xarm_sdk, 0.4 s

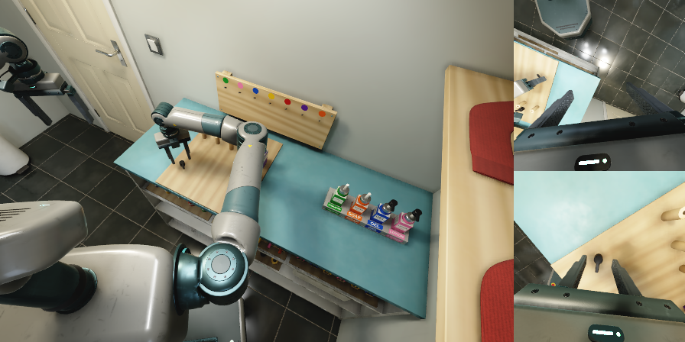R 638 -36 55, 0 0 -100, 31 -95 0, 61. L 640 291 306, 0 0 -100, 0 100 0, 128. Base. Camera -26 -279 894, 56 -9 -82, -11 -99 4
right.set_servo_cartesian([638.1, -36.1, 55.1, -179.8, 0.0, 17.9])
right.set_gripper_position(404)
left.set_servo_cartesian([640.2, 290.6, 306.4, -179.9, -0.1, -179.9])
left.set_gripper_position(850)
base.move(0.0, 0.0, 0.0)

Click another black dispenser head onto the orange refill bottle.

right.set_servo_cartesian([637.3, -36.4, 26.2, -179.8, 0.0, 17.9])
left.set_servo_cartesian([640.2, 290.5, 306.5, -180.0, -0.1, -179.9])
base.move(0.0, -0.1, 0.0)
